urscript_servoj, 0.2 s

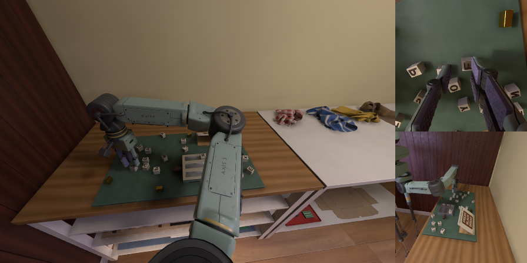R joints 28 104 -79 109 -73 96 -75, 621 220 80, 0 -1 -100, 37 93 -1, 31. Torso joints 591. Base. Camera 242 -9 513, 78 -9 -62, -11 -99 0
servoj([0.4812, 1.8074, -1.3777, 1.9096, -1.2804, 1.6772, -1.3004])
rq_move(189)
set_torso([0.591])
set_base([0.000, 0.000, 0.0000])

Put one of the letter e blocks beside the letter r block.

servoj([0.4466, 1.7921, -1.3945, 1.8993, -1.3020, 1.6621, -1.3427])
set_base([0.000, 0.000, -0.0002])
